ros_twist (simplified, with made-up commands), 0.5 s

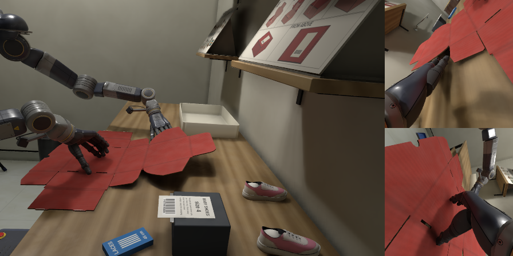R 466 -119 814, 53 1 -85, 4 100 3, 96, tips 14 -13 123, 20 106 124, 5 106 125, -13 107 122, -28 104 102. L 672 145 781, 26 -13 -96, -26 94 -20, 29, tips 55 -104 75, 27 -144 97, 4 -151 104, -18 -145 98, -39 -120 88. Base. Camera 690 -889 1193, 10 95 -30, 99 -8 9

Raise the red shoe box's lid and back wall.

right_twist: {linear: {x: 0.000, y: 0.001, z: -0.018}, angular: {x: 0.00, y: 0.00, z: 0.00}}
right_gripper: {position: 0.096}
right_thumb: {thumb_x: 0.005, thumb_y: 0.001, thumb_z: 0.000}
right_index: {index_x: 0.000, index_y: 0.000, index_z: 0.000}
right_middle: {middle_x: 0.000, middle_y: 0.000, middle_z: 0.000}
right_ring: {ring_x: 0.000, ring_y: 0.000, ring_z: 0.000}
right_little: {little_x: 0.000, little_y: 0.000, little_z: 0.000}
left_twist: {linear: {x: -0.001, y: 0.000, z: 0.001}, angular: {x: 0.00, y: 0.00, z: 0.00}}
left_gripper: {position: 0.029}
left_thumb: {thumb_x: 0.000, thumb_y: 0.000, thumb_z: 0.000}
left_index: {index_x: 0.000, index_y: 0.000, index_z: 0.000}
left_middle: {middle_x: 0.002, middle_y: -0.003, middle_z: -0.002}
left_ring: {ring_x: 0.000, ring_y: 0.000, ring_z: 0.000}
left_little: {little_x: 0.000, little_y: 0.000, little_z: 0.000}
cmd_vel: {linear: {x: 0.000, y: 0.000}, angular: {z: 0.000}}
